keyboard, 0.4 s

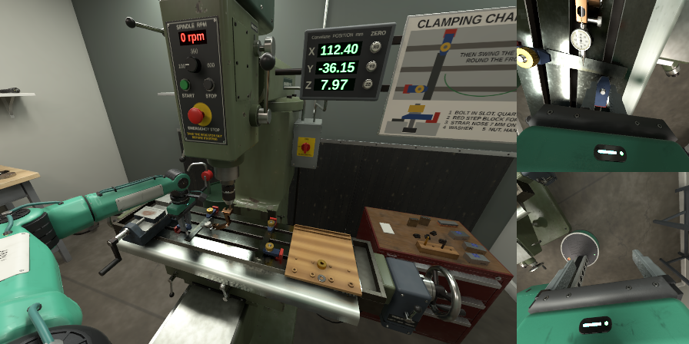R 538 171 -30, 0 100 0, 85 0 -53, 110. L -296 514 616, 0 100 0, -31 0 -95, 24. Base. Head 32 24. Camera 552, 0 41 91, 100 0 0

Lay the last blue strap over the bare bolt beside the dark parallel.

L> f10 x24
